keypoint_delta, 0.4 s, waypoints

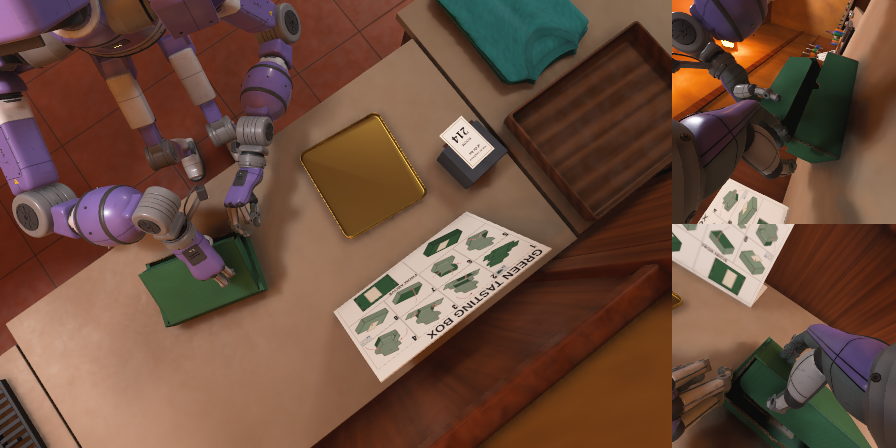R -260 1038 83, -2 100 6, 52 6 -85, 64, tips 15 7 125, 24 86 125, 7 86 126, -10 40 66. L -201 1098 164, 26 59 -77, 51 59 62, 27, tips 16 -26 124, 24 -68 125, 7 -68 125, -10 -40 66. Base. Camera 1179, 0 99 15, 100 0 0

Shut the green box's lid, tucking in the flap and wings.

R488524532527513438510482465t499508500i500500500m500500499r500500500 L500505498500499500504506505t500501500i500506499m500500500r500500500 B500500500
